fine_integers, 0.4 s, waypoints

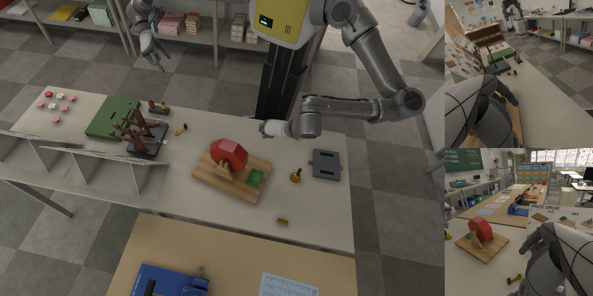R 474 -340 328, -24 52 -82, 91 42 0, 51, tips 11 5 134, 16 97 135, 7 47 80, -11 43 71. L 443 212 210, -32 -12 -94, -34 94 0, 51, tips 11 -5 134, 16 -97 135, 7 -47 80, -11 -44 71. Camera 1058 410 1039, -44 -32 -84, -60 80 0
47396,-34010,32778,-13923,-21840,-4371,5071,1110,489,13402,1624,9657,13540,685,4704,8037,-1065,4348,7091,44277,21227,20999,4853,-27547,889,5088,1112,-488,13377,1618,-9664,13538,700,-4729,7985,-1092,-4387,7126

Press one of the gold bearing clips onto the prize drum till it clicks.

47379,-34007,32792,-13922,-21839,-4374,5057,1065,516,13398,1628,9691,13536,687,4718,7976,-1066,4346,7098,39039,23048,19253,-2443,-28629,-296,5089,1141,-484,13379,1654,-9675,13537,701,-4730,7995,-1090,-4387,7135
